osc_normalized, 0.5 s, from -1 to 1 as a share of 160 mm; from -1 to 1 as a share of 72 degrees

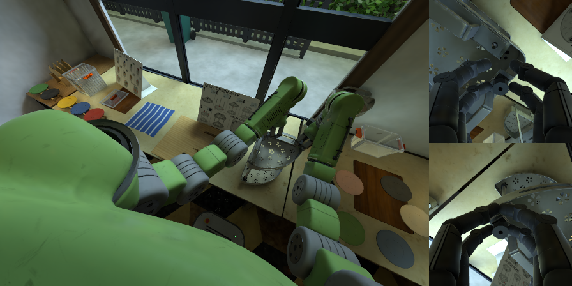R 605 -189 320, 1 0 -100, -82 57 -1, 0, tips 19 -7 143, 18 5 142, -18 17 146, -18 -17 147. L 603 -25 321, 0 -1 -100, 81 59 0, 24, tips 18 19 147, 18 -20 146, -18 -21 146, -18 20 147. Base. Camera 97 30 905, 47 24 -85, 45 -89 0

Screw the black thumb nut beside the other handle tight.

[-0.007, 0.004, 0.001, 0.001, 0.003, -0.038, 0.54, 0.000, -0.124, 0.034, 0.000, 0.156, 0.050, 0.000, 0.164, 0.054, 0.000, -0.169, 0.055, -0.004, -0.001, 0.001, 0.001, -0.003, 0.038, 0.79, 0.000, -0.027, -0.006, 0.000, 0.026, -0.006, 0.000, 0.029, -0.007, 0.000, -0.031, -0.010, 0.000, 0.000, 0.000]
